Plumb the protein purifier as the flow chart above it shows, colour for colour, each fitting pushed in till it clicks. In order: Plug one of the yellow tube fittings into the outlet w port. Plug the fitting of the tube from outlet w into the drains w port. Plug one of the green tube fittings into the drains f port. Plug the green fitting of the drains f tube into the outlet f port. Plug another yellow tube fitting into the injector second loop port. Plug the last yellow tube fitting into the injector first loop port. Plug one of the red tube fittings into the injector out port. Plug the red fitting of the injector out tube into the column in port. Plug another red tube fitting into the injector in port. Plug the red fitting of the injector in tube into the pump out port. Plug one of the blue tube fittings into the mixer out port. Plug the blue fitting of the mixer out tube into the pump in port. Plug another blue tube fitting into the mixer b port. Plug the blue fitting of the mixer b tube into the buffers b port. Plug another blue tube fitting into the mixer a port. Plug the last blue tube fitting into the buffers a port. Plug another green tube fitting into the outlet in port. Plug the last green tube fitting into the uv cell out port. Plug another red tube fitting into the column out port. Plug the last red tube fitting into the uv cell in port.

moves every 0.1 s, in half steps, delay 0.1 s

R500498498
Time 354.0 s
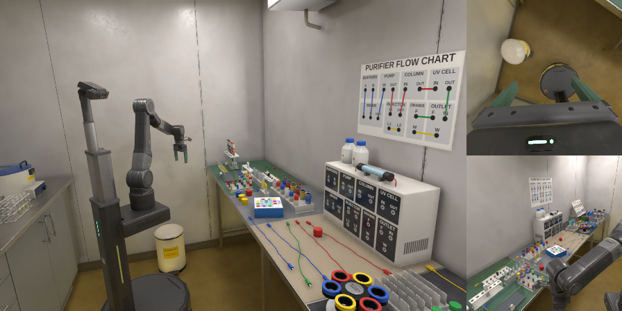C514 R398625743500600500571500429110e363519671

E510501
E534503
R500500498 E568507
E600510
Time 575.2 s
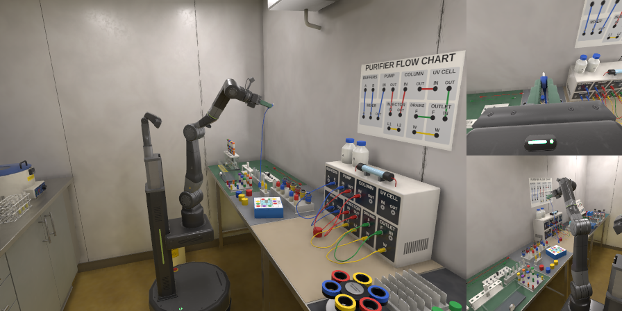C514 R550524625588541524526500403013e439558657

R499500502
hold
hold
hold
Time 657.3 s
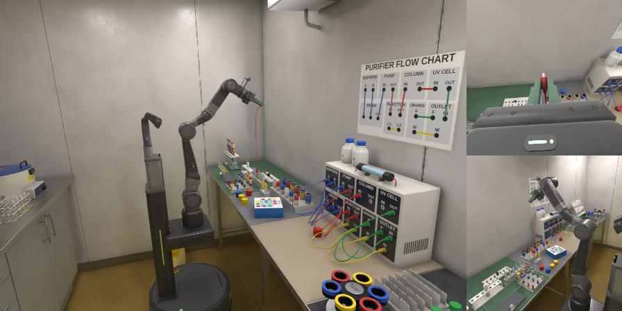C514 R544524673582552523527500404013e427557662

R513500373499502502500
R510500378
R509500396498502501500
R508500421
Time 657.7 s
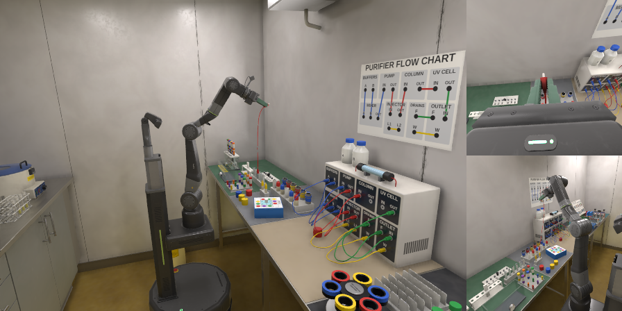C514 R547524646582553522526500404013e435557660

R505500454
R502498478500500500500
R500498494
hold
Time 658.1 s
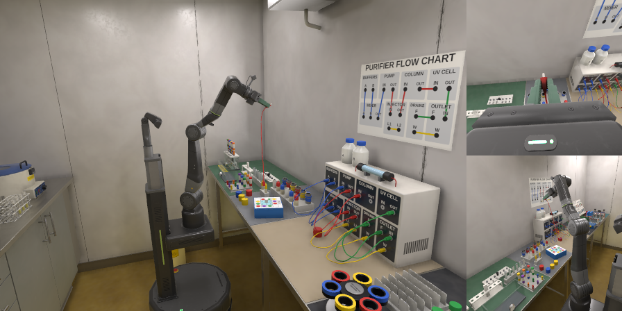C514 R548524637582553522526500404013e442558657

hold
R498500501
hold
hold
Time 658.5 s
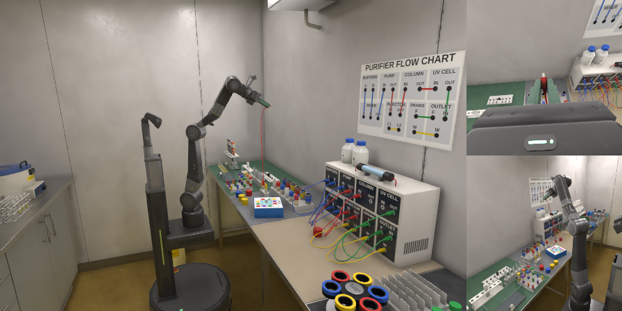C514 R548524636582553522526500403013e442558656

hold
hold
hold
hold
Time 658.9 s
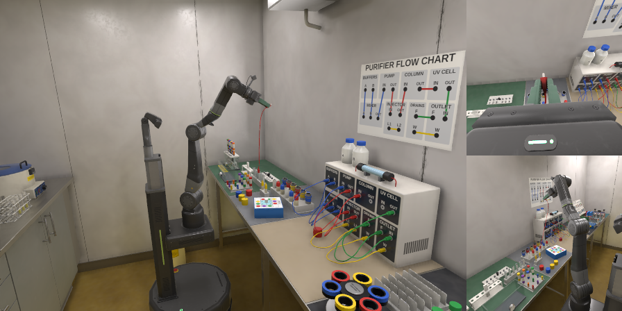C514 R548524636582553522526500403013e442558657

hold
hold
B500498500
B500491500
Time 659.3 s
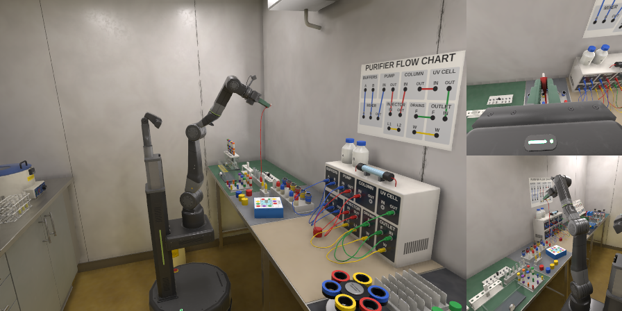C514 R548524636582553522526500403013e442558657

B500482500
B499472500
B499464500
B499456500
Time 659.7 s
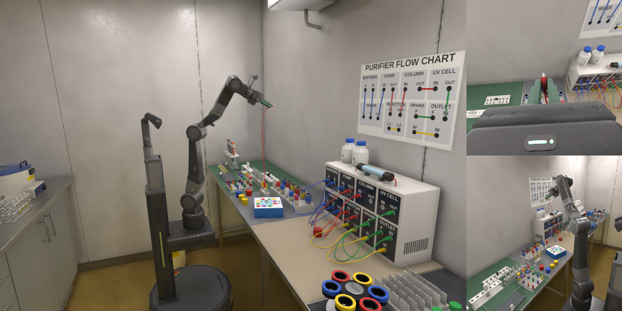C514 R550524628582553522526500403013e444558650

B499450500
B499444500
B499439500
B499435501
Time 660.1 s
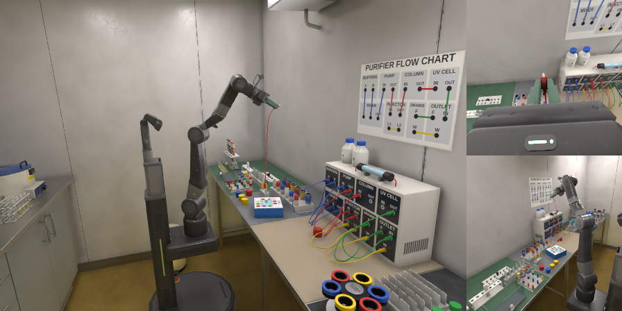C514 R556524607582553522526500403013e449558630

B499432501
B499430500
B499429500
B499430500
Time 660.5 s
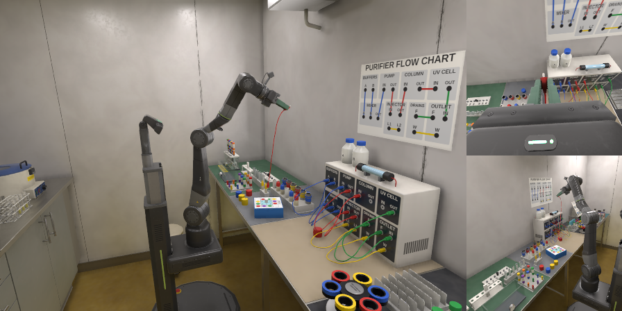C514 R564524578582553522526500403013e457558602

B499432500
B499434500
B499437500
B499442500
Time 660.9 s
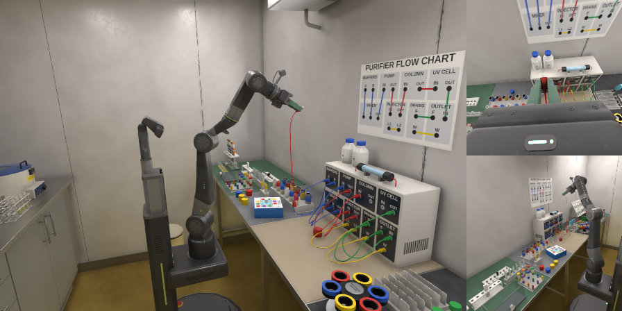C514 R572524550582553522526500404013e465558573

B499449500
B499455501
B499462501
B500470500
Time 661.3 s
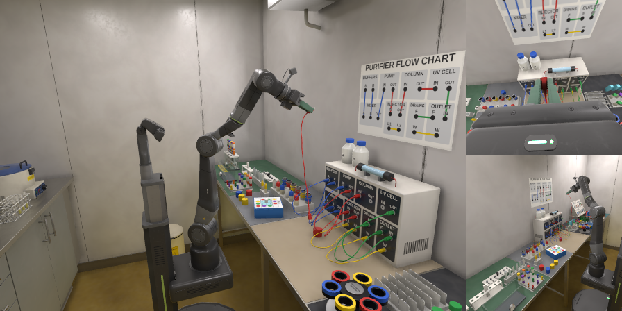C514 R579524528582553522527500404013e472558547

B500479500
B500488500
hold
hold
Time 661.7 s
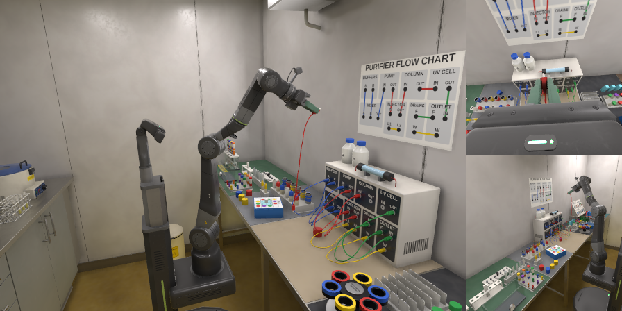C514 R581524522582553522526500404013e474558542

hold
hold
hold
hold
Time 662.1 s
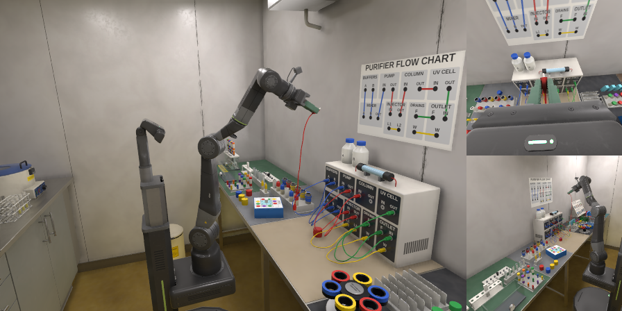C514 R580524522582553522526500404013e474558542

R497514503
R497534503
R496558501
R496580501
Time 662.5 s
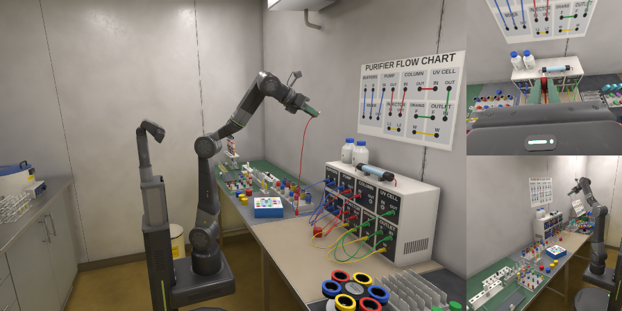C514 R580529522582553522527500404013e470557543

R496598501
R498608501
R498612499
R497610497
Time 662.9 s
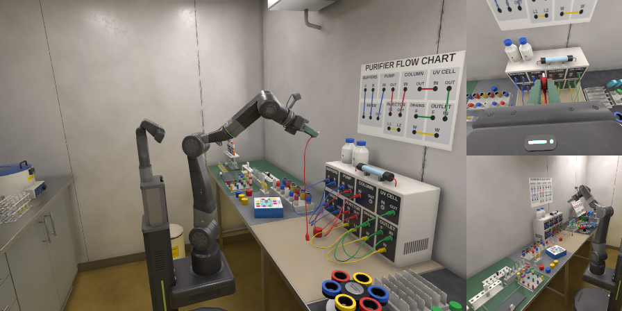C514 R580551522582553523527500404013e457557547

R499606489499500504500
R504598478498500506500
R509590463497500510500
R513580448496500513500
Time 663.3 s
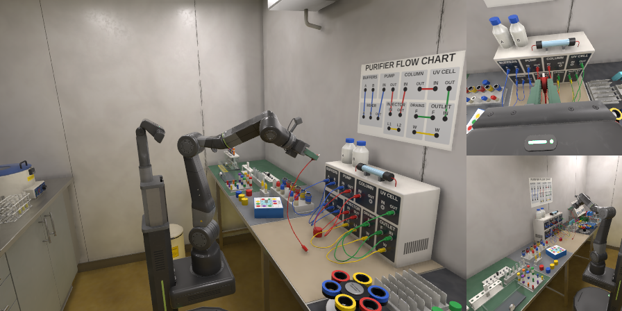C514 R580573519580555522527500404013e451557549

R516570436496500515500
R518566430496502515500
R520564431496502515500
R523564436495500517500
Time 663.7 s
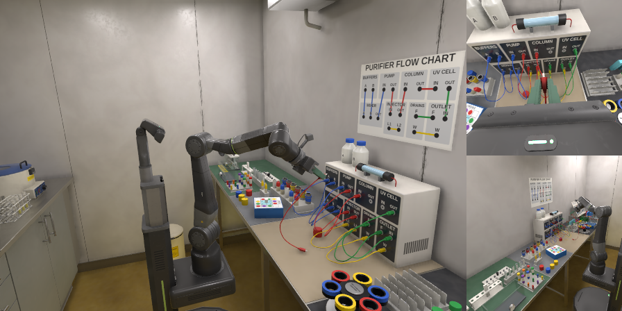C514 R584588505574564520526500403013e461557545

R534562454494500519500
R547556474494500519500
R567552505494500521500
R584548528493500523500
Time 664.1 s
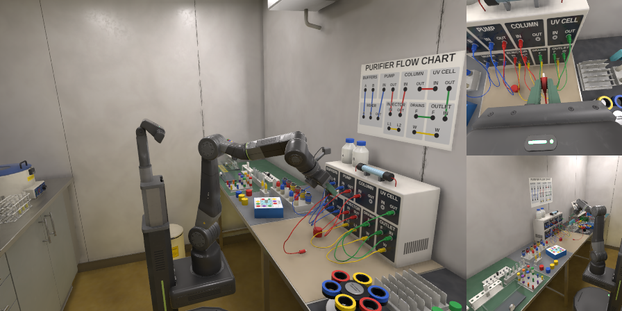C514 R593601496564575518527500404013e475558538

R593544545493500523500
R596540550494502521500
R587538544496502515500
R576536534498500508500
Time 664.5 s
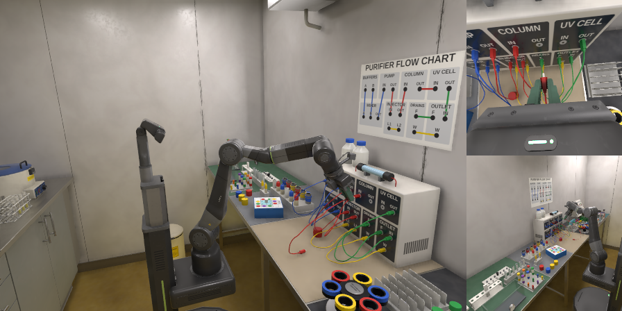C514 R613611505550585513526500403013e496564536

R554528522499500502500
R534520512500500500500
R517508507
R507504504
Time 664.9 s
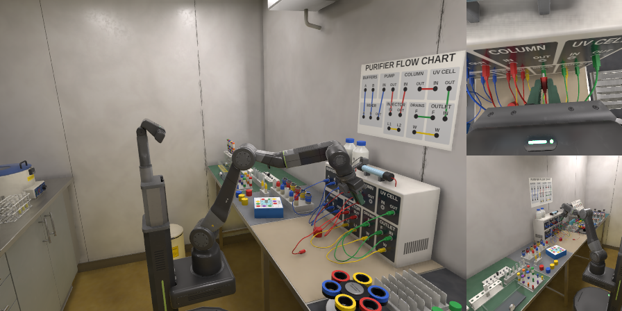C514 R624617509548587513526500403013e509570536

hold
hold
hold
hold
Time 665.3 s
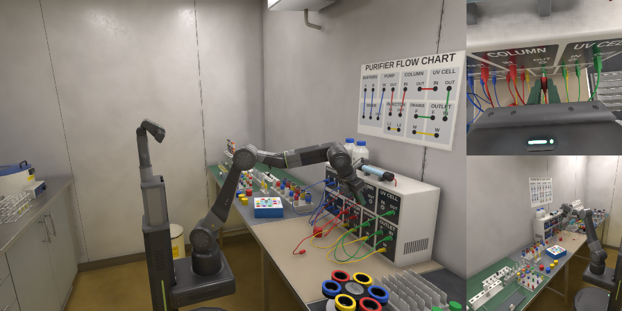C514 R625618510548587513526500403013e510570536

hold
R498496501
hold
hold
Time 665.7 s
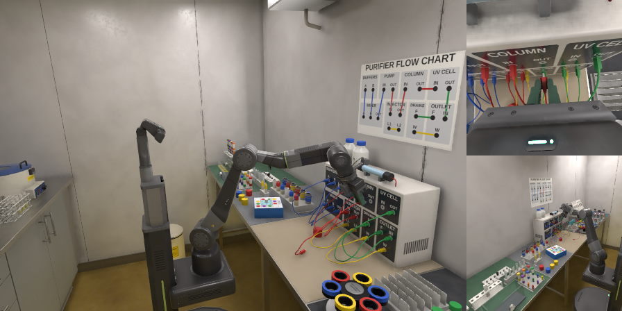C514 R625617509548587513526500403013e510570536

hold
hold
hold
hold
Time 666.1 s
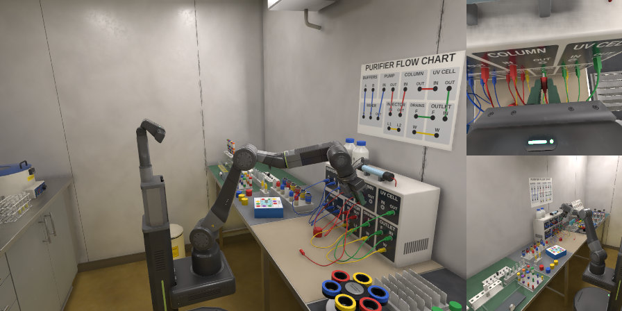C514 R625617510548587513526500403013e510570536

hold
hold
hold
hold
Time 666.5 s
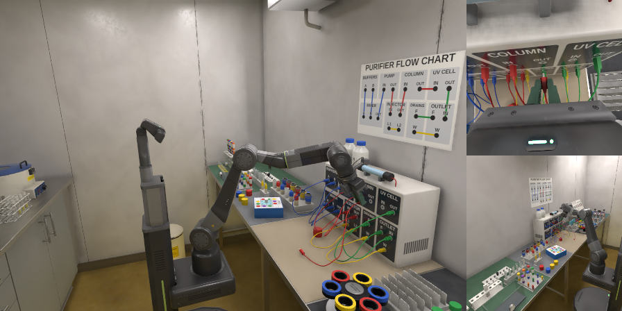C514 R625617509548587513526500403013e510570536

hold
hold
hold
hold
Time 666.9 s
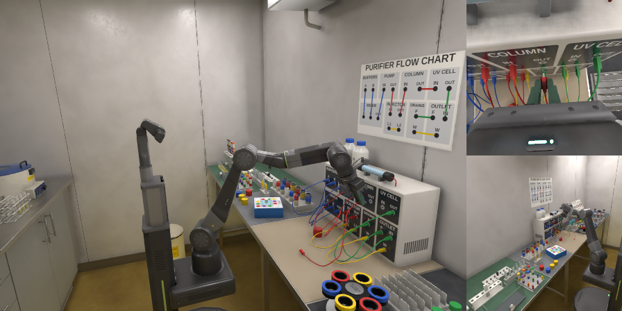C514 R625617509548587513526500403013e510570536

hold
R505498504499500502500
R513498506
R519498507499500502500
R517498507
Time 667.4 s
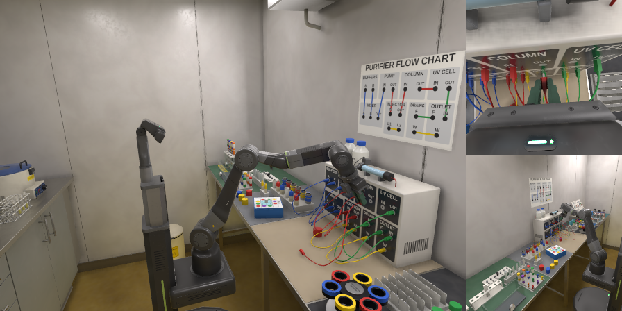C514 R627617510547587513526500403013e513572536

R517498507
R515498506
R512498508
R511498505501500498500
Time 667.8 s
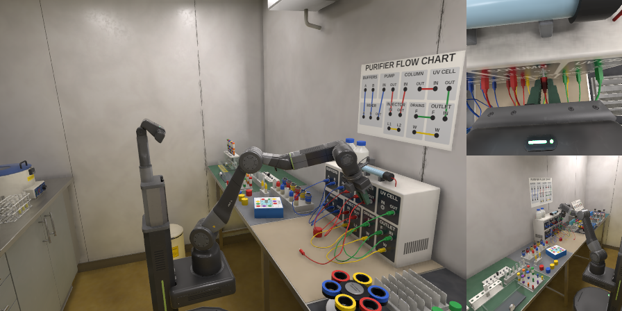C514 R631617511547588513526500403013e516574536

R513498506
R517498507
R521500508500500494500
R523500509
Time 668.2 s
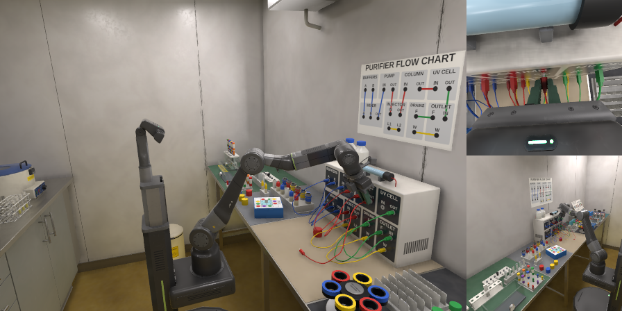C514 R632617511546588513526501403013e518575536

R526500510
R528500510502500492500
hold
hold
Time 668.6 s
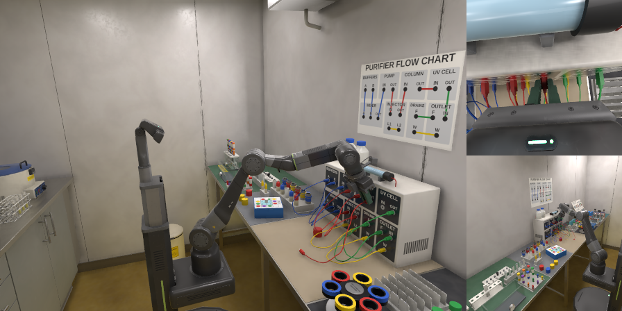C514 R633617512546588513526500403013e519576536

hold
hold
hold
hold
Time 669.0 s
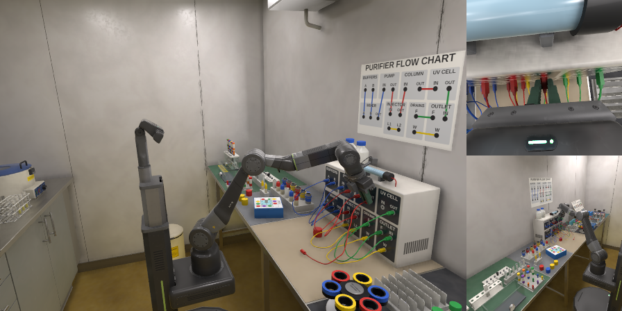C514 R633617512546588513526501403013e520576536

R511500505
R499500502500500492510
R497500503
R497498503
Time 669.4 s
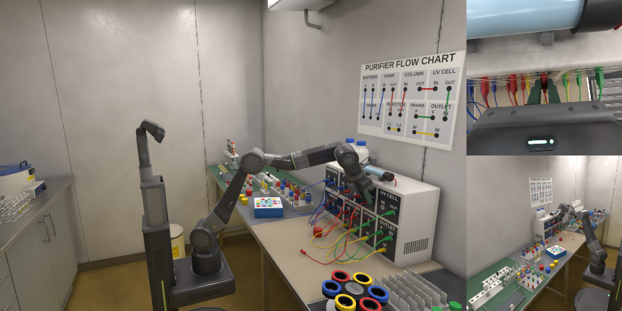C514 R633618512548587513526500403013e518575536

hold
hold
hold
hold
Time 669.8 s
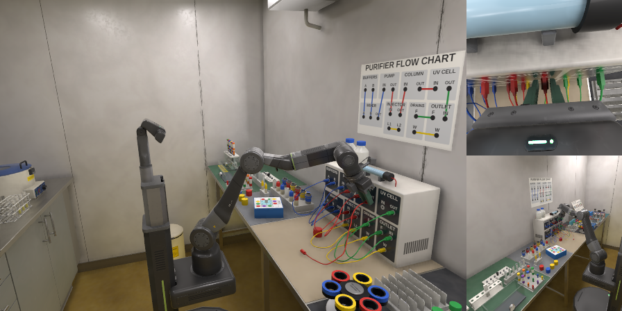C514 R633618512549586513526500403023e517574536

hold
hold
hold
R492490500
R482478499
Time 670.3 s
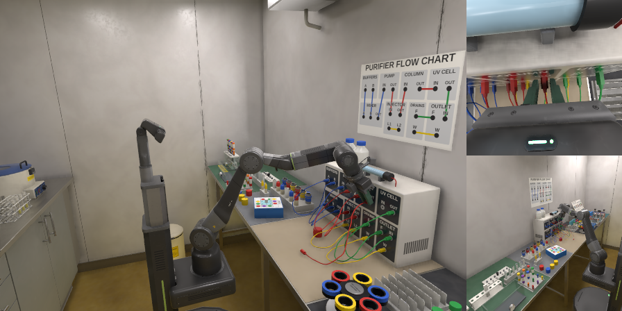C514 R632618512549586513526500403023e516574536

R464466494500496500500
R450464492500490500503
R434474491501478498500
R421490494501468498500
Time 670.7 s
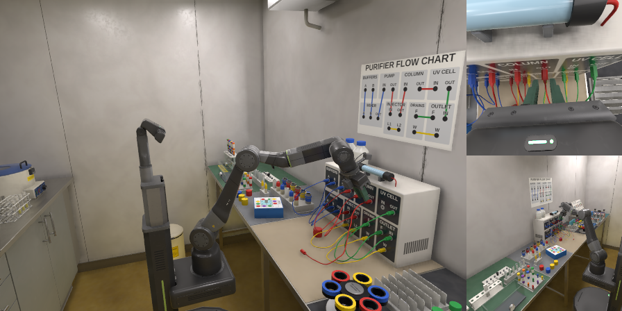C514 R626612510548586515529500404023e511571536

R411510497501456498500
R409528499502448499500
R409534499503446497500
R409536499503444497500
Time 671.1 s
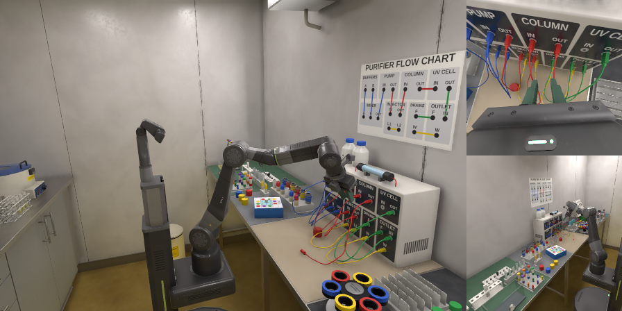C514 R606615509542585532561500421026e497565533

R408536501502442499500
R408538501502442499500
R408538501502444499500
R409538499502444501500
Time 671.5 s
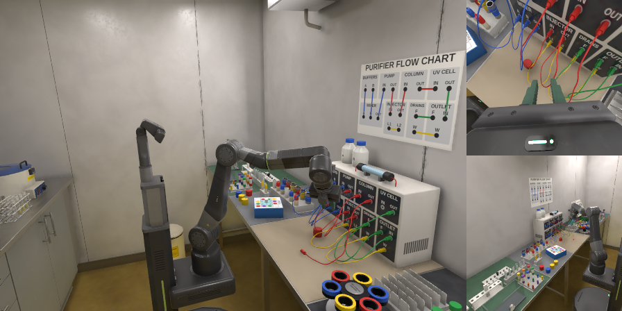C514 R587623508527583549588500453026e492563530

R415540499502442501500
R425546499500442500500
R443556502498444501500
R462566502493444502500
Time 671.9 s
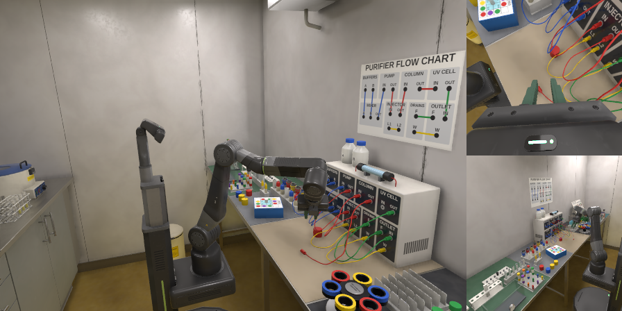C514 R571631508508582556599499488026e492564529

R481578501492448500500
R491580502492454500500
R496570501492464500500
R499554502494476498500
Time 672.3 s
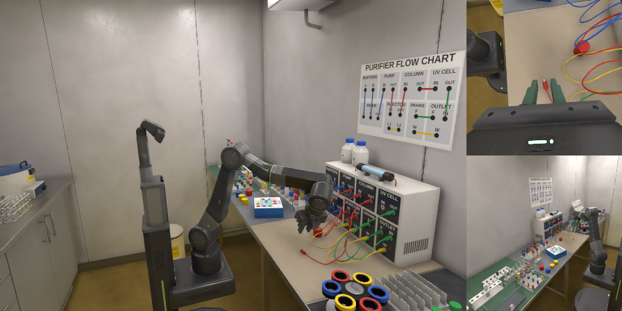C514 R566649508485585550596500529026e502568527

R498532501496488499500
R498516501498494499500
hold
R499500502
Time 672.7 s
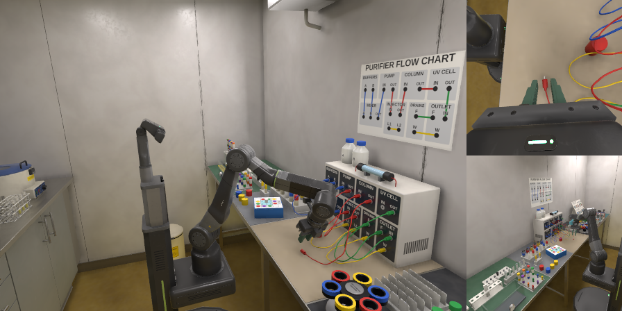C514 R566655508481586547593500537026e505569527

hold
hold
hold
R498512501
R498526501499502498500
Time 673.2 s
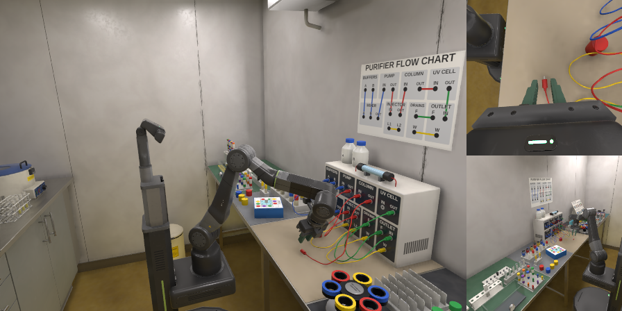C514 R566656508481586547593500537026e505569527

R498540499499504498500
R498546499
R498546501500502500500
R498536501
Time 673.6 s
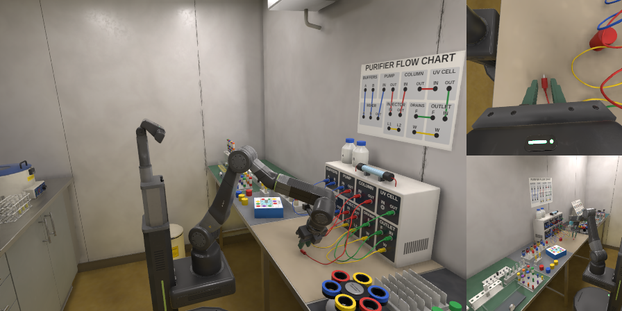C514 R566665508482587547593500536026e508571526

R498522501
R498510501
hold
hold
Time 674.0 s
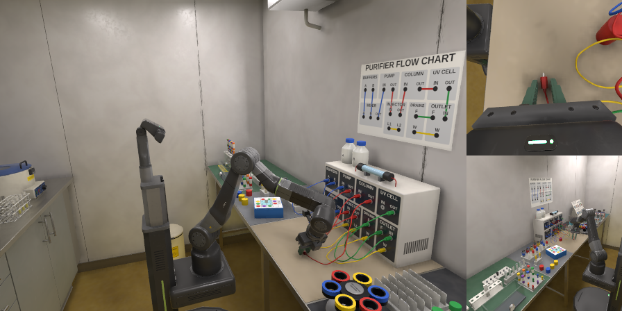C514 R566669508483587547594500535026e509572525

R499498502500500500474
hold
hold
hold
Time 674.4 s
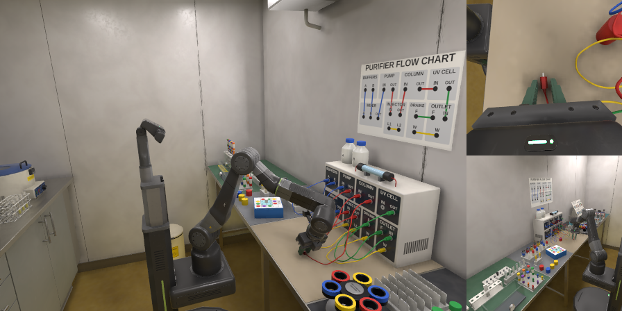C514 R566670508482587547594500535026e509572525

hold
hold
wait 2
R498484501
R498466501
